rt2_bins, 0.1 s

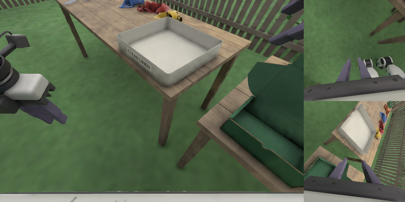R 450 -289 1135, 64 0 -77, 72 -35 60, 60. L 336 280 924, 9 0 -100, 0 -100 0, 28. Base. Head 0 53. Camera 146 -1 1261, 60 0 -80, 0 -100 0

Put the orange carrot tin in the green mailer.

0 128 128 128 128 128 128 136 128 128 128 128 128 128 199 121 127 132 128 128
